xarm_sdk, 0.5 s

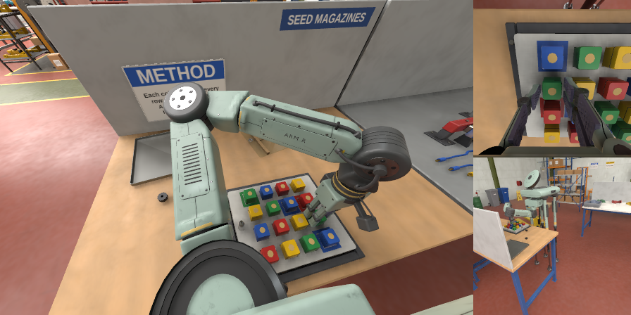R 361 -281 65, 0 0 -100, -3 100 0, 41. Base. Camera 234 -17 497, 66 -14 -74, -21 -98 0
arm.set_servo_cartesian([360.8, -281.2, 65.5, 180.0, 0.0, -178.5])
arm.set_gripper_position(294)
base.move(0.0, 0.0, 0.0)

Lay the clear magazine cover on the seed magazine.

arm.set_servo_cartesian([415.2, -286.8, 109.6, 179.6, -0.3, -188.6])
base.move(-0.2, 0.3, 0.0)
